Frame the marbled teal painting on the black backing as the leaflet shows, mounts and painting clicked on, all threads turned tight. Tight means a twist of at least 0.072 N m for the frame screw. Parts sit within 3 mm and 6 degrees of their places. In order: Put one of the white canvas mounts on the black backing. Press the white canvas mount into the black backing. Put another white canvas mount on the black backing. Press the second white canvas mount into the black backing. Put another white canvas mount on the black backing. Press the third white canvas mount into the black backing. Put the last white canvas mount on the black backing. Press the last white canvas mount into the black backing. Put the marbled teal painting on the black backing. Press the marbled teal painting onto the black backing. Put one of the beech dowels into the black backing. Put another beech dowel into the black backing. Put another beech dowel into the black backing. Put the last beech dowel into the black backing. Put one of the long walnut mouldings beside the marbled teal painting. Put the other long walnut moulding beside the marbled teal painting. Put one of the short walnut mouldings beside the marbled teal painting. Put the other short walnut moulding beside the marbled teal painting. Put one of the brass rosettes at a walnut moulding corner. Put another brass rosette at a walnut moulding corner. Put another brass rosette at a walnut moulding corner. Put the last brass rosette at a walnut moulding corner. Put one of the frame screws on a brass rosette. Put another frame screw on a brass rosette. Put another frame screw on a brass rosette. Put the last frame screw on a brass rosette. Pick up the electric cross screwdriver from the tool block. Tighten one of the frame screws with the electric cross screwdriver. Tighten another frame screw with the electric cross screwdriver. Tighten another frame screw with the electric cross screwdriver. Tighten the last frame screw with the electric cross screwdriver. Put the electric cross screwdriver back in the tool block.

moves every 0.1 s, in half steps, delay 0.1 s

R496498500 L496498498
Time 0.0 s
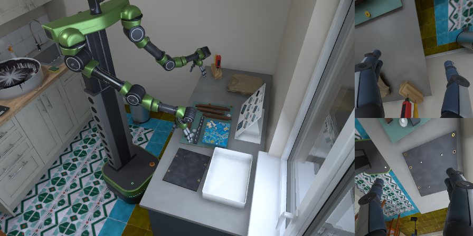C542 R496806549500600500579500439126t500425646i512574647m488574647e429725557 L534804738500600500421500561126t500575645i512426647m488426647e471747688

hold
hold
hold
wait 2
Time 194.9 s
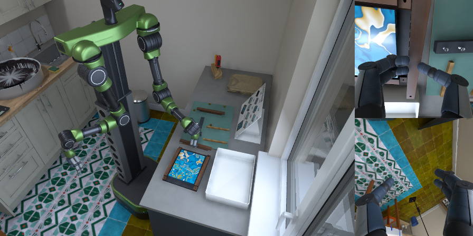C542 R334808488518594471575468443084t500449646i512550647m488550647e400763553 L521837557500600501538500592014t500515629i512484630m488484630e463763608

L487518472502500505500
L482532463501500507500
L483538466501500507500
L489536477
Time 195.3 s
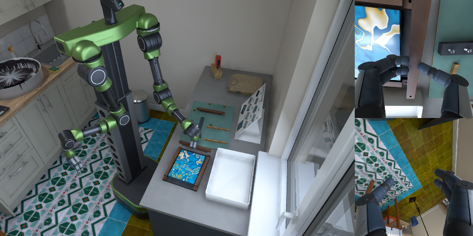C542 R334808488517594471575468443084t500449646i512550647m488550647e400763553 L519841553497600501538500592014t500515629i512484630m488484630e466762603

L494530489t500493496
L497522496
L501516498
L503508499
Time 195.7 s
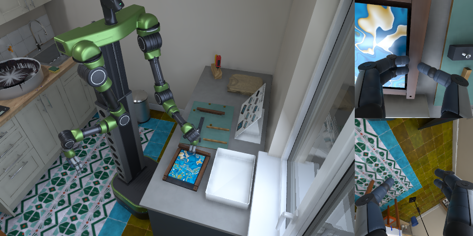C542 R334808488518594471575468443084t500449646i512550647m488550647e400763553 L518845551495600502538500592014t500515629i512484630m488484630e467761601

L503506499
L502504501
L501504503499500497500
L498508504498500495500
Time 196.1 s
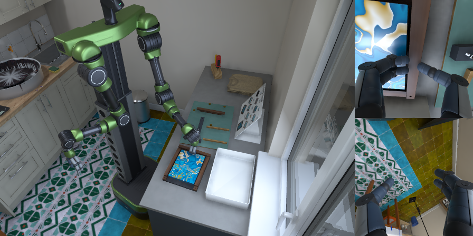C542 R334808488518594471575468443084t500449646i512550647m488550647e400763553 L518847551495600502538500592014t500515629i512484630m488484630e468760600

L496512503497500492500
L495512502497500492500
L494508499
L496504500
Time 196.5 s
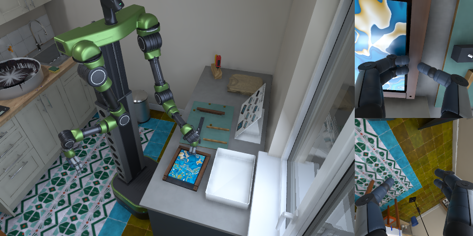C542 R334808488518594471575468443084t500449646i512550647m488550647e400763553 L518849551499600500538500592014t500515629i512484630m488484630e467761601

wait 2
Lt500495497i500504499m500504499
Lt500498499i500501500m500501500
Lt500501500i500499500m500499500
Lt500502500i500497500m500497500
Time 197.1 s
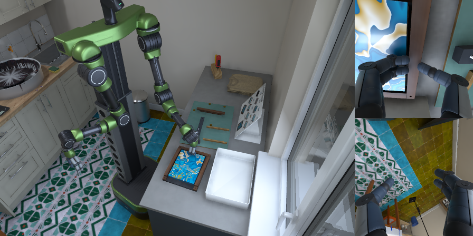C542 R334808488518594471575468443084t500449646i512550647m488550647e400763553 L518849550500600500538500592014t500516629i512484630m488484630e467761601

hold
Lt500502500
hold
L499488502t500501500
L499474502i500498501m500498501
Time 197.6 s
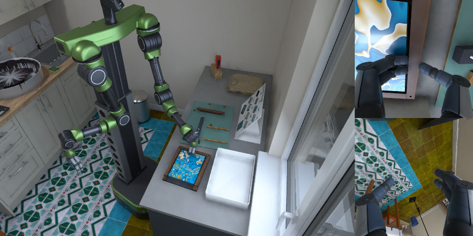C542 R334808488518594471575468443084t500449646i512550647m488550647e400763553 L518849550500600500538500592018t500518629i512482630m488482630e467761601

L499460502i500499501m500499501
L499454502t500501500
L499464502t500501501
L499478502t500501501
